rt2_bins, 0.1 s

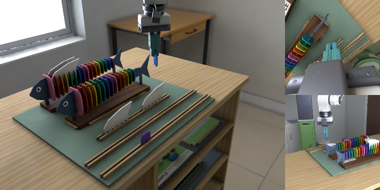R 769 175 960, -1 0 -100, -26 -97 0, 3. Camera 25 604 1259, 78 -40 -48, -47 -88 -2

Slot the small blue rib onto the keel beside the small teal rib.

0 134 136 127 127 128 143 255
